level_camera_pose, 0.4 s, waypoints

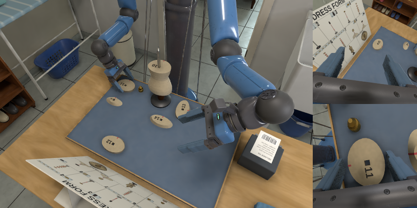R -194 790 773, 40 91 -14, -49 8 -87, 86. L 50 505 302, -83 55 6, 7 0 100, 82. Base. Camera 821, -4 78 63, 100 5 0
R451697443540591486451508413086 L512626325417555506507500600082 B500500500

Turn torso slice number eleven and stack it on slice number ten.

R451697443572561466451508413086
